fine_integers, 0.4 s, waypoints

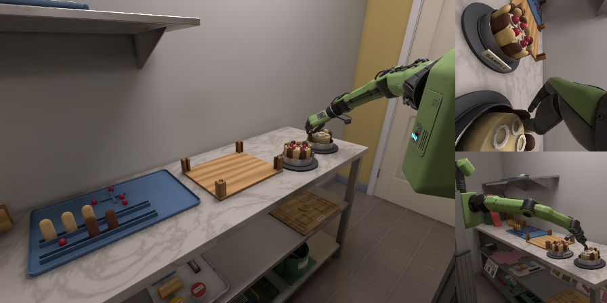R 348 -768 916, 28 -51 -81, 87 50 -1, 6, tips 15 32 124, 16 62 125, 7 44 73, -10 40 66. Base. Camera 299 506 1323, 36 -85 -39, -92 -38 -3
34784,-76770,91644,12823,22319,-4297,618,1505,3171,12402,1561,6203,12547,650,4375,7321,-999,4035,6567,0,0,0

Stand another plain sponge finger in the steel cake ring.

34756,-76668,95628,12823,22314,-4300,639,1479,3233,12402,1554,6205,12544,646,4382,7347,-1003,4065,6535,0,0,0
